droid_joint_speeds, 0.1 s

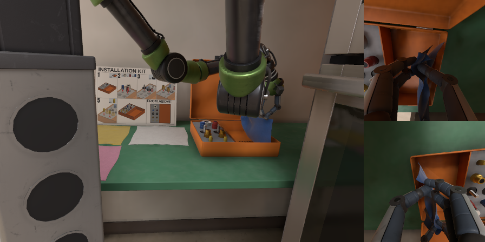R joints -21 27 85 -36 -89 -126, 646 -84 149, 3 -2 -100, -76 65 -4, 0, tips 0 5 139, 12 8 143, -12 2 144. L joints -12 38 63 19 -63 147, 742 54 126, 6 1 -100, 76 -65 4, 0, tips 0 -5 141, 12 -22 145, -12 -15 146. Torso joints 668. Base. Camera -180 -384 343, 71 65 -27, 69 -73 5

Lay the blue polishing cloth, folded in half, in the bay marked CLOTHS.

[0.04, -0.02, -0.18, -0.06, 0.23, 0.10, 1.00, 0.000, 0.000, 0.000, 0.000, 0.000, 0.000, 0.000, 0.000, 0.000, -0.03, 0.05, -0.31, 0.08, 0.34, -0.11, 1.00, 0.000, 0.000, 0.000, 0.000, 0.000, 0.000, 0.000, 0.000, 0.000, 0.000, 0.000, 0.000, 0.00]
